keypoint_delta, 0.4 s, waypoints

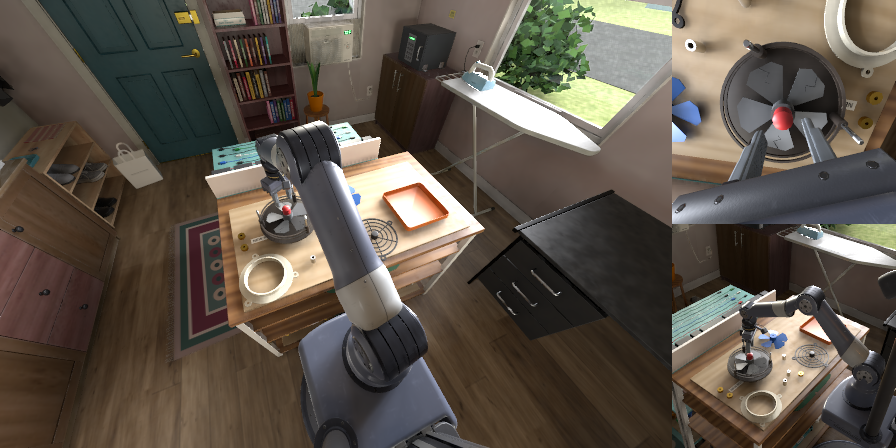R -199 616 597, 0 100 -1, -66 0 -75, 47. Base. Head -22 52. Camera 796, 0 79 62, 100 0 0

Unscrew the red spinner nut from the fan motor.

R501560503501499499495499505 E501499
